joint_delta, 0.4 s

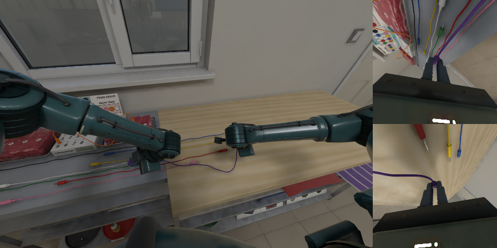R joints 84 59 -109 120 38 -100 -8, 437 -374 78, 34 -64 -69, 87 -8 50, 11. L joints 103 -2 -127 96 79 -95 21, 456 92 90, 39 63 -67, -84 -5 -53, 11. Torso joints 375. Base. Head -14 39. Camera 112 -21 514, 75 -19 -63, -25 -97 0

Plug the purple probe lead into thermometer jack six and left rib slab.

R447401546564407444801489 L542575474634348516783489 B500500500
